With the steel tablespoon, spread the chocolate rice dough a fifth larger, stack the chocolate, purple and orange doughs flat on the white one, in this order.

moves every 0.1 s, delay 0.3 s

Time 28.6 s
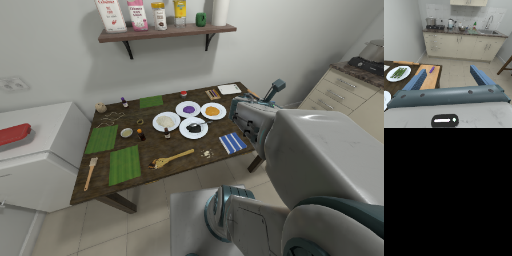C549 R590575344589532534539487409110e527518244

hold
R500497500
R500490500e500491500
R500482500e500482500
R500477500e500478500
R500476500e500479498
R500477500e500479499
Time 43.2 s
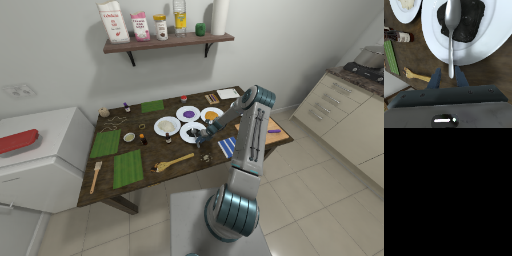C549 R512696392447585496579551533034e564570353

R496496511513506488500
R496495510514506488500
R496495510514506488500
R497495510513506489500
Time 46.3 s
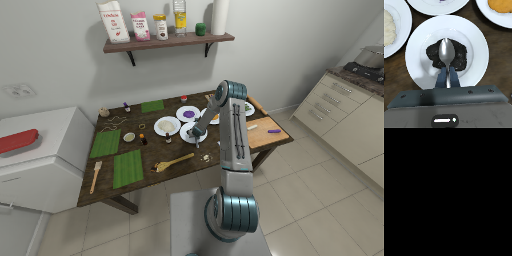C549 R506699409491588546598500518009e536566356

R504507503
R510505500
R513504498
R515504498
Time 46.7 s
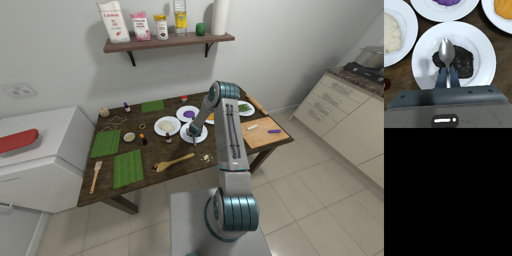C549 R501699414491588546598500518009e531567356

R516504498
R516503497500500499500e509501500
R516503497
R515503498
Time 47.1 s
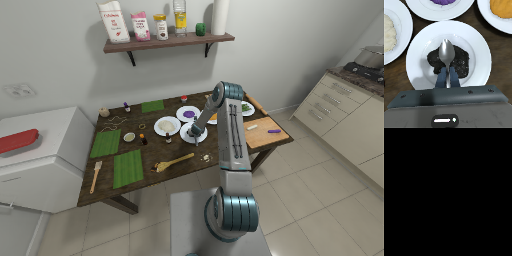C549 R506700414491588546598501519009e537568357

R511503498
hold
hold
hold
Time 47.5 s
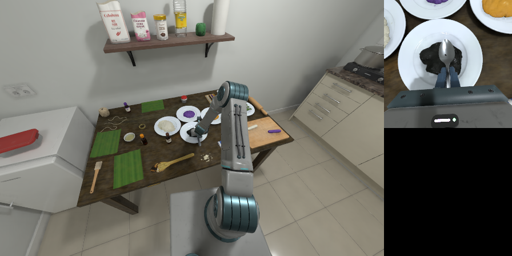C549 R511700413491588547598500519009e541567356

hold
R496503497
R490503494
R486503493
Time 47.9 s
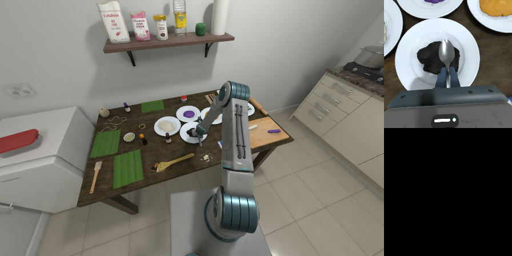C549 R512700413491588547598500519009e541567356

R485503492
R484503492
R483504491
R483504492
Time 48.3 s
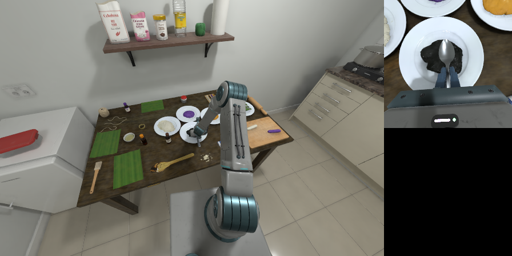C549 R508700411492588547598499518009e538567356

R484503493
R489503495
R495503497
hold
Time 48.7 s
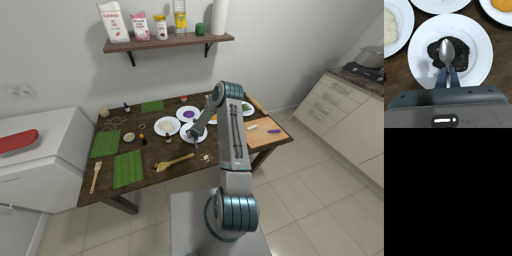C549 R502700408492588547598499518009e534567356

hold
hold
hold
R500503500
hold
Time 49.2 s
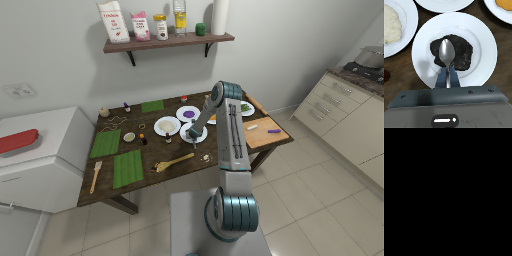C549 R501700407492588547598500518009e534567357

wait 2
R507503499
R513503498
R518503498
R519502498
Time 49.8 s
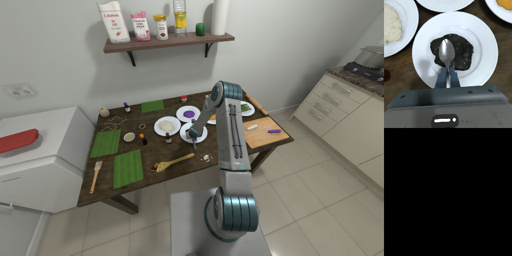C549 R501700407491588547598500519009e534567357

R518501498
R518498498
R517492497
R514487498
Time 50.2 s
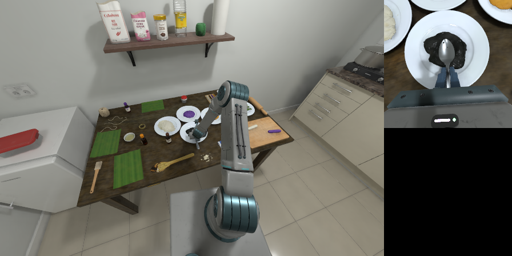C549 R507700406491588547598500519009e540567356

R507489499
hold
hold
hold
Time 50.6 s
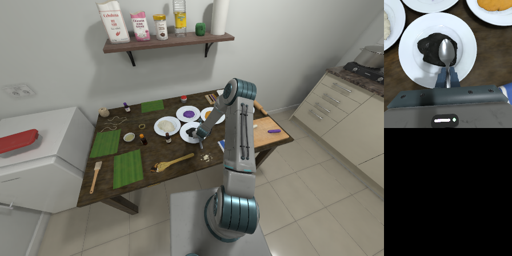C549 R514696406491588546598500518009e545563353

R496501512
R491503524
R488507526
R489508520
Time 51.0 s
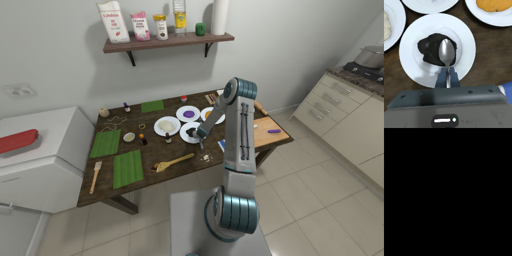C549 R513696407491588546598500518009e544563354

R491509509e486510506
R491508500
R490506495
R487504493
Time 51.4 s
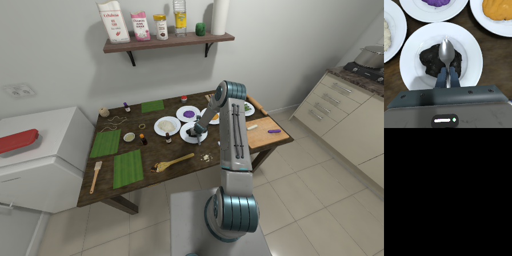C549 R509699415491588546598500519009e538566356

R485504492
R484504492
R484503492
R485503493
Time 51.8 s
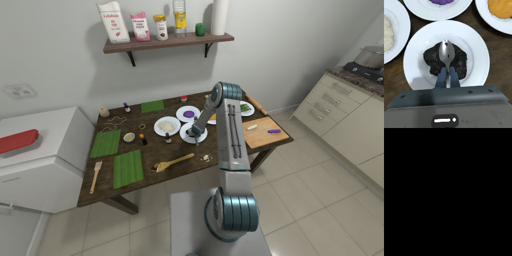C549 R505700414492588547598499518009e534568357

R490503495
hold
hold
hold
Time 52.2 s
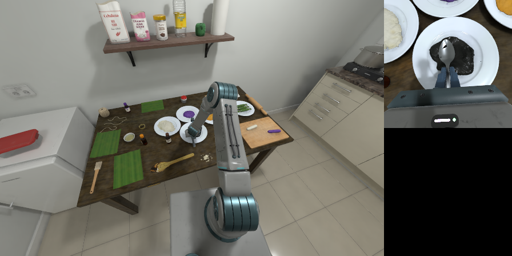C548 R499701411492588547598499518009e530568357

hold
hold
hold
hold
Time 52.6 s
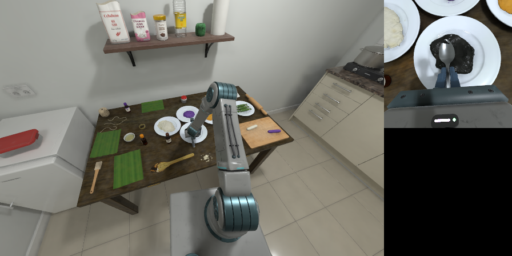C549 R499701410492588546598499518009e529568357

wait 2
R505502500
R511502499
R516502499
R517502499
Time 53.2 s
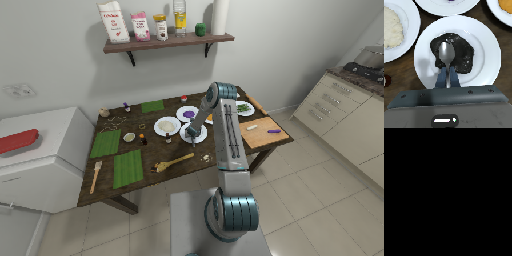C549 R499701410492588546598500518009e529568357

R517502498
R517503498
R517503498
R517503498
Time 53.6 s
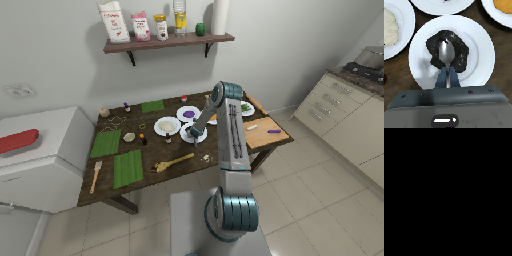C549 R505701410491588547598500519009e537567357

hold
R506502499
hold
R502502500
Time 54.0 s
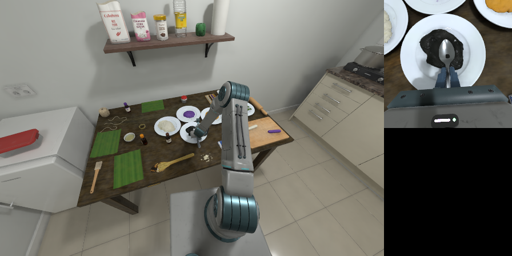C549 R510701409491588547598500519009e542568356

hold
hold
R497502497
R492502495
R489502493
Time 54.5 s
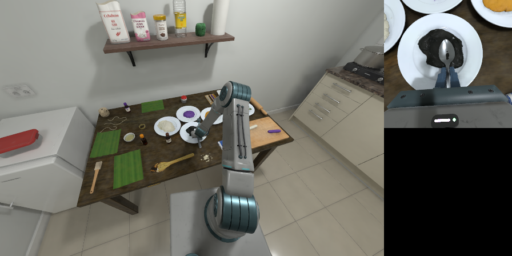C549 R511701409491588547598500519009e542568356

R488502493
R487502493
R487501493
R487498492e487496498
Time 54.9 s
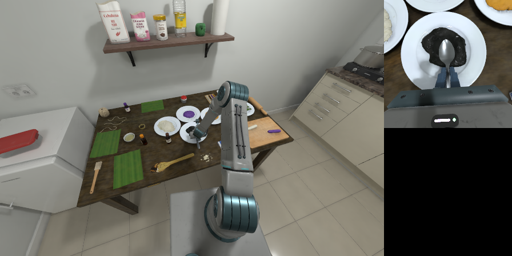C549 R508701408492588547598500518009e540567356

R487495493
R488490494
R492487495
R496491497
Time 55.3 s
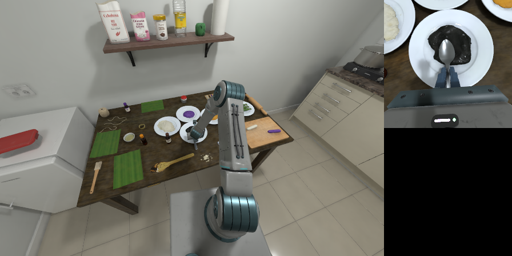C549 R502700405492588547598500518009e536566356

hold
hold
hold
R506488498
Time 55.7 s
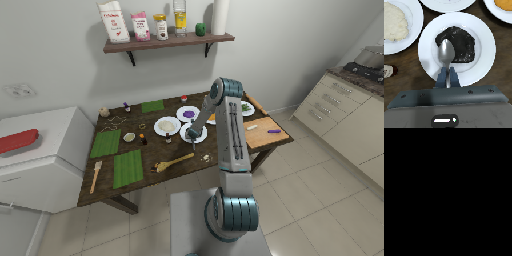C549 R500696403491588546598500518009e532562354

R513478495500499500500
R528483489501498501500
R541496484502498501500
R549503483502497501500
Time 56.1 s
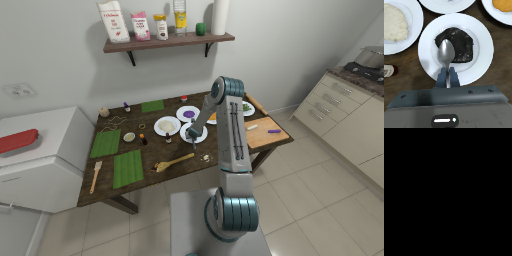C549 R501693402491588546598500519009e533561353

R549503482502497501500
R548503481503497501500
R548504482503497500500e551505484
R542508484502498500500
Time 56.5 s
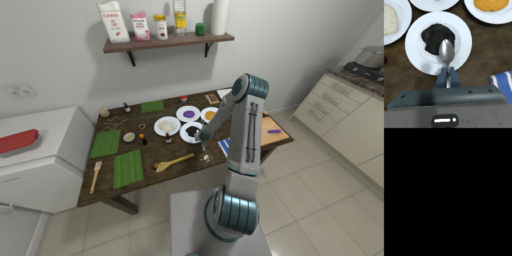C549 R521691395488587548597500523009e557558348

R533513487501498500500
R519517493
R508519498
R501520500
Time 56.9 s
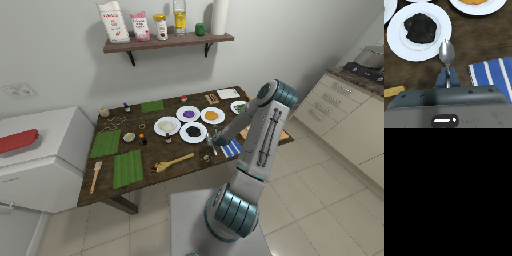C549 R539694389486585551597500526009e576562342

R500518500
R500511500
hold
hold
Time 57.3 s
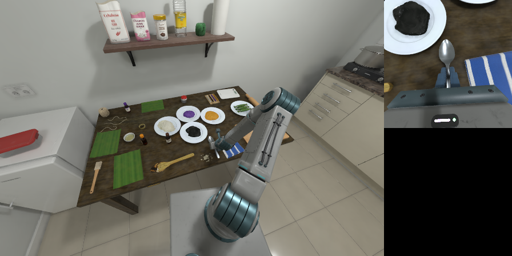C549 R541702388486585551596500527009e580568344

hold
R500500500500500500515
hold
hold
hold
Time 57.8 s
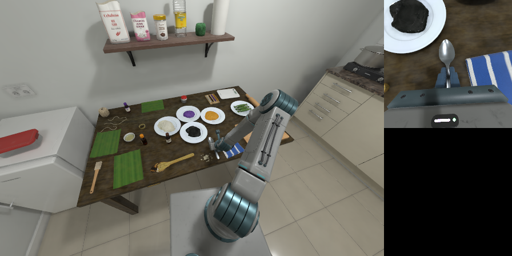C549 R541703388486585551596500527009e580571345

hold
hold
hold
hold
R500484500
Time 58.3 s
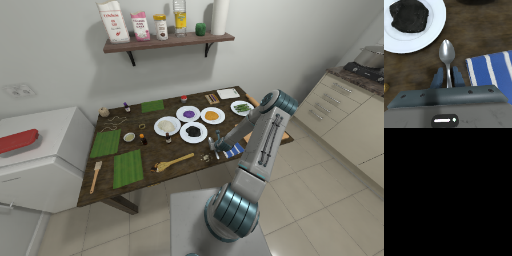C549 R541703388486585551596500527024e580571345

R500467499
R499454498
R500450499e484451473
R500447500e481450468
R500447499e481453465
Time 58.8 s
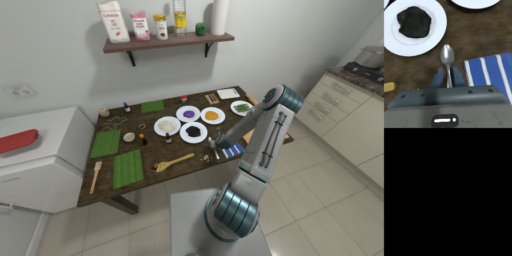C549 R541694388486585551596500527024e579564342

R500454499e482461467
R500464500
R500480501
hold
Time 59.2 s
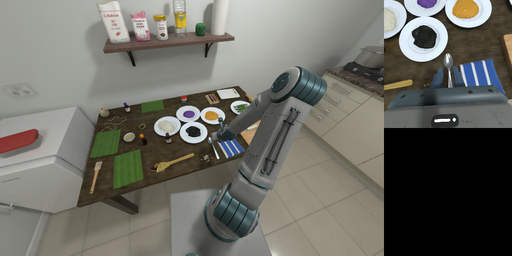C549 R540672388486585551596500527024e572544329

hold
hold
B500500499
B500500489
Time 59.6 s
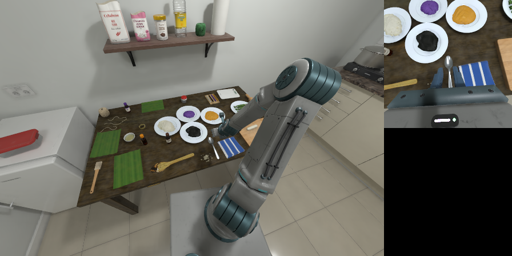C549 R541665388486585551596500526024e567536321

R500500500 B500500471
R501500500 B500500453
B500500445
B500500450
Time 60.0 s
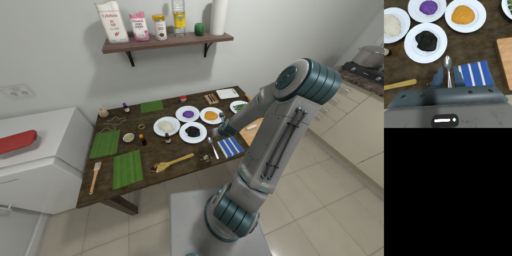C549 R541665388486585551596500527024e567536322

B500500465
B501500484
R499500500 B507500497
R499500500 B519500499
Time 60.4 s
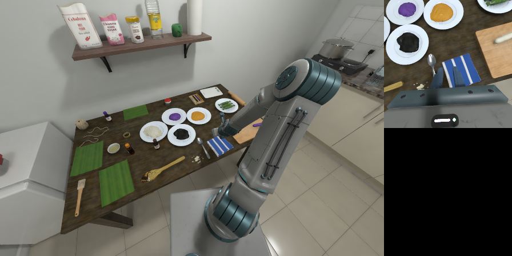C549 R541665388486585551596500527024e567536322

B534500495
B546500491
B555499488
B561499486
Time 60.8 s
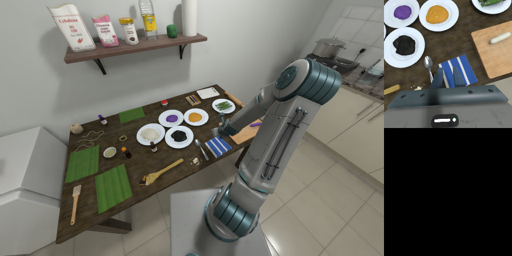C548 R541664388486585551596500527024e568536322

B563499487
B562499489
B557499488
B549499490
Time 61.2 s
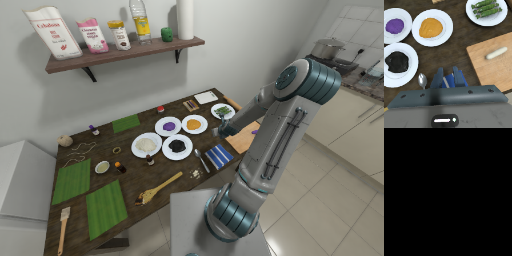C549 R541665388486585551596500527024e568536321

B538500493
B525500496
B511500498
hold
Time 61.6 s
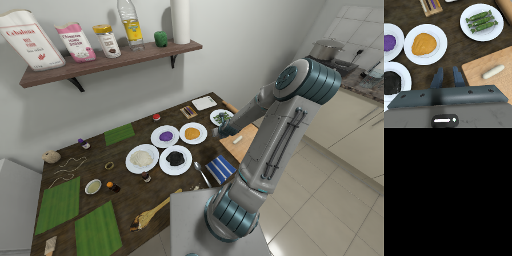C549 R541665388486585551596500527024e568536319

hold
hold
hold
hold
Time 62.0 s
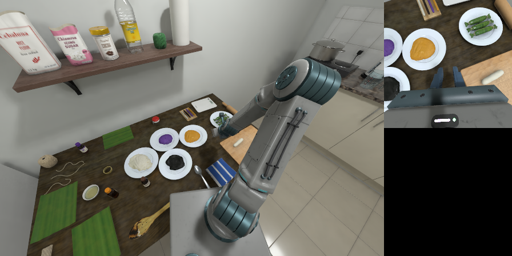C548 R541665388486585551596500527024e567536322

hold
R485501493497500499500
R470502485494499498500
R457503479492499497500
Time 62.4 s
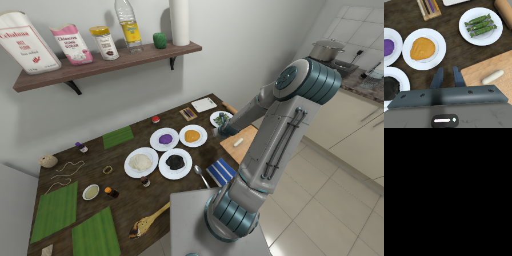C549 R541665388486585551596500527024e568536321

R453504476490499497500
R452506476490498497500
R453507477490498496500
R458508478491499497500
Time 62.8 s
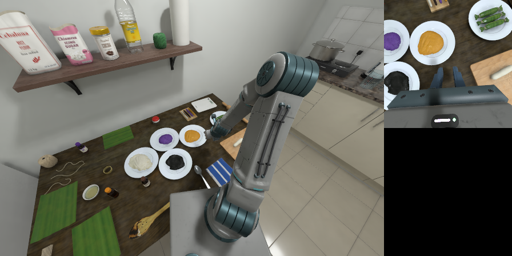C549 R527666381488590543596500528024e555533323

R460508480492499497500
R462511481491499498500
R460512481491499498500
R460513480492499497500
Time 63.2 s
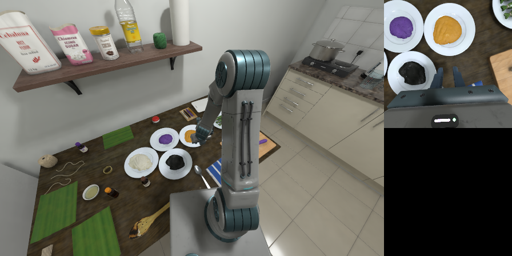C549 R507669371492596529595499530024e523530323

R458516478491498497500
R454518478490498498500
R453520478490498498500
R456520478491498497500
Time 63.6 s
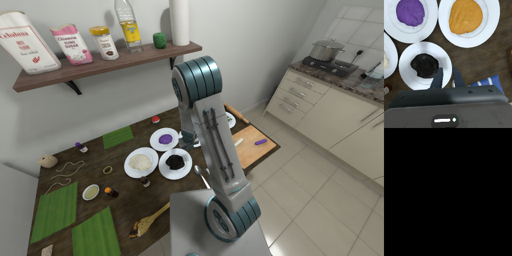C549 R492674363495598518595499532024e504533320

R463517481493498497500
R472513486494499499500
R485507492
R495503497499500500500
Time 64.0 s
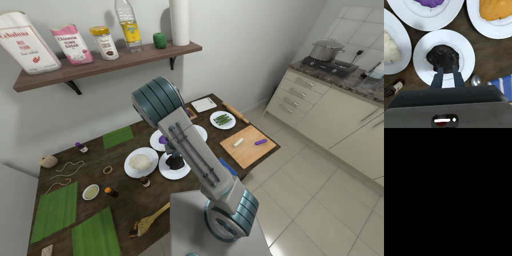C549 R473682354499600504594499534024e481542314

hold
R500500500
hold
hold
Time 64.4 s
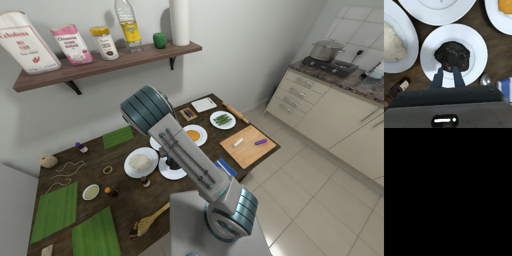C549 R467685351500600500594500535024e474547311

R487507497498499505476
R474516494496499510500
R468523494495499513500
R468525493495499514500
